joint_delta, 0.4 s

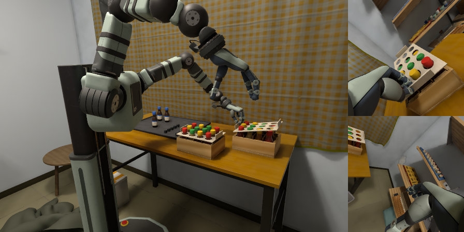R joints 166 -15 -45 110 -47 -25 0, 470 -306 379, 0 0 -100, 100 0 0, 81, tips 13 -10 103, 18 89 104, 3 90 105, -11 90 102. L joints 119 20 -18 81 -47 3 -33, 617 291 117, 20 -21 -96, -88 40 -27, 0, tips 12 -33 104, 20 -44 105, 5 -45 104, -9 -36 47. Torso joints 676. Base. Camera 377 -825 472, -11 96 -27, 99 10 -4

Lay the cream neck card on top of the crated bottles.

L503499498506499502498501t502488495i498507498m500506497r500500501 B500500500
